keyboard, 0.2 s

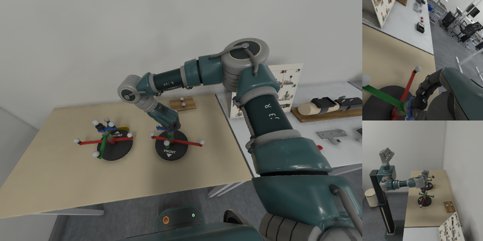R -50 447 315, 0 100 1, 97 0 -24, 21, tips 14 27 125, 24 64 125, 6 64 126, -10 41 57, -22 41 52. Base. Head -8 52. Camera 631, 0 79 61, 100 0 0

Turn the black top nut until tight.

> a1 s1 e23 x17 little 0 1 -1
